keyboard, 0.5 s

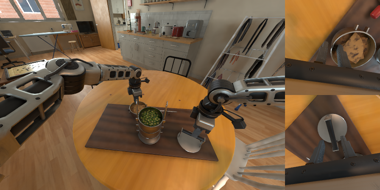R 232 381 224, 0 100 0, -51 0 -86, 41. L -42 432 459, 0 100 0, 33 0 -94, 24. Base. Camera 497, 0 63 77, 100 0 0

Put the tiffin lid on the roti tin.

L> x24
